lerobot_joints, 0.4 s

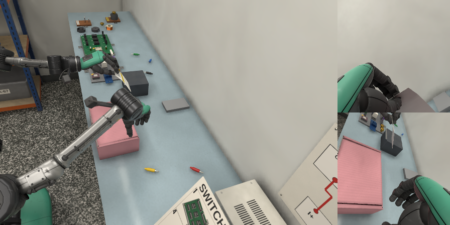R joints 71 34 -45 73 80 -78 -37, 622 -156 165, 3 0 -100, 46 89 1, 39, tips 15 20 125, 21 74 125, 4 73 125, -13 75 122, -27 76 109. L joints 39 38 -42 114 -21 -52 65, 631 138 198, 77 -2 -64, -64 1 -77, 0, tips 15 -41 123, 21 -51 125, 5 -52 125, -12 -49 121, -28 -50 110. Torso joints 239. Base. Camera 475 -693 742, 34 66 -67, 92 -37 11
{"right_j1.pos": 71.4, "right_j2.pos": 33.6, "right_j3.pos": -45.0, "right_j4.pos": 72.7, "right_j5.pos": 80.2, "right_j6.pos": -78.0, "right_j7.pos": -36.7, "right_grip.pos": 40, "right_thumb_x.pos": 15.2, "right_thumb_y.pos": 19.9, "right_thumb_z.pos": 124.5, "right_index_x.pos": 21.0, "right_index_y.pos": 73.6, "right_index_z.pos": 125.3, "right_middle_x.pos": 3.9, "right_middle_y.pos": 73.2, "right_middle_z.pos": 125.1, "right_ring_x.pos": -12.9, "right_ring_y.pos": 74.7, "right_ring_z.pos": 122.0, "right_little_x.pos": -27.4, "right_little_y.pos": 76.0, "right_little_z.pos": 109.3, "left_j1.pos": 38.8, "left_j2.pos": 38.1, "left_j3.pos": -41.7, "left_j4.pos": 113.6, "left_j5.pos": -20.5, "left_j6.pos": -52.0, "left_j7.pos": 64.9, "left_grip.pos": 0, "left_thumb_x.pos": 15.4, "left_thumb_y.pos": -40.5, "left_thumb_z.pos": 123.2, "left_index_x.pos": 20.7, "left_index_y.pos": -51.2, "left_index_z.pos": 124.7, "left_middle_x.pos": 4.5, "left_middle_y.pos": -52.3, "left_middle_z.pos": 124.6, "left_ring_x.pos": -11.9, "left_ring_y.pos": -48.6, "left_ring_z.pos": 120.8, "left_little_x.pos": -27.7, "left_little_y.pos": -49.5, "left_little_z.pos": 109.6, "t1.pos": 239.4, "forward.pos": 0.0, "left.pos": 0.0, "turn_left.pos": 0.0}

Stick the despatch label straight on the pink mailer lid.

{"right_j1.pos": 71.5, "right_j2.pos": 33.6, "right_j3.pos": -45.0, "right_j4.pos": 72.7, "right_j5.pos": 80.2, "right_j6.pos": -78.1, "right_j7.pos": -36.7, "right_grip.pos": 41, "right_thumb_x.pos": 15.3, "right_thumb_y.pos": 19.5, "right_thumb_z.pos": 124.6, "right_index_x.pos": 21.0, "right_index_y.pos": 73.8, "right_index_z.pos": 125.3, "right_middle_x.pos": 4.1, "right_middle_y.pos": 73.7, "right_middle_z.pos": 125.0, "right_ring_x.pos": -12.9, "right_ring_y.pos": 74.5, "right_ring_z.pos": 122.0, "right_little_x.pos": -27.3, "right_little_y.pos": 75.9, "right_little_z.pos": 109.3, "left_j1.pos": 40.1, "left_j2.pos": 22.5, "left_j3.pos": -51.1, "left_j4.pos": 113.4, "left_j5.pos": -32.4, "left_j6.pos": -65.4, "left_j7.pos": 62.9, "left_grip.pos": 0, "left_thumb_x.pos": 15.4, "left_thumb_y.pos": -50.5, "left_thumb_z.pos": 120.2, "left_index_x.pos": 20.1, "left_index_y.pos": -44.5, "left_index_z.pos": 122.1, "left_middle_x.pos": 4.6, "left_middle_y.pos": -48.3, "left_middle_z.pos": 122.6, "left_ring_x.pos": -12.0, "left_ring_y.pos": -48.4, "left_ring_z.pos": 121.0, "left_little_x.pos": -27.6, "left_little_y.pos": -49.9, "left_little_z.pos": 109.6, "t1.pos": 239.2, "forward.pos": 0.2, "left.pos": 0.0, "turn_left.pos": 0.0}
